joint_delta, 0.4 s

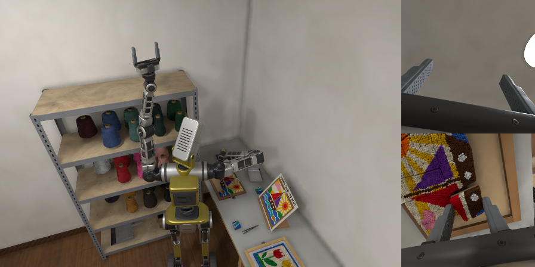R joints 96 71 -121 129 -105 69 -131, 313 -275 65, 0 0 -100, -20 98 0, 46. L joints 165 2 -51 23 118 14 75, 111 142 1155, -8 -5 100, -58 81 -1, 110. Torso joints 423. Base. Camera -1083 -97 1473, 82 -1 -58, -3 -100 -3

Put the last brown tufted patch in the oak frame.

R481481493486480490504497 B500500500
